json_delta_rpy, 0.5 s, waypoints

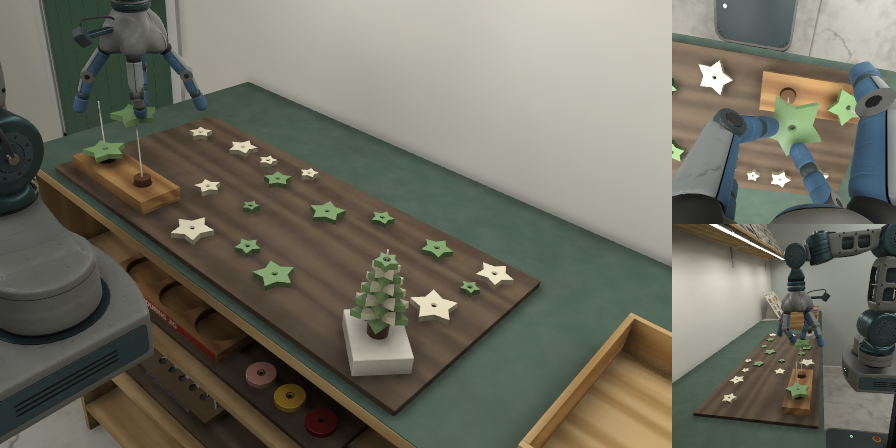R 355 204 191, 0 0 -100, 59 81 0, 25, tips 0 -21 158, 97 0 156, 0 23 158, -97 0 156. Base. Camera -202 -710 639, 64 54 -54, 67 -74 6

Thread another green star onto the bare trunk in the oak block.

{"arm": {"position": {"x": -0.2, "y": -0.5, "z": -41.2}, "rotation": {"roll": 0.1, "pitch": 0.0, "yaw": 0.0}, "grip": 0.06, "thumb": {"thumb_x": 0.0, "thumb_y": 22.9, "thumb_z": -12.7}, "index": {"index_x": 0.1, "index_y": 0.0, "index_z": -0.1}, "middle": {"middle_x": 0.0, "middle_y": -34.2, "middle_z": -21.1}, "ring": {"ring_x": 0.1, "ring_y": 0.0, "ring_z": 0.1}}}
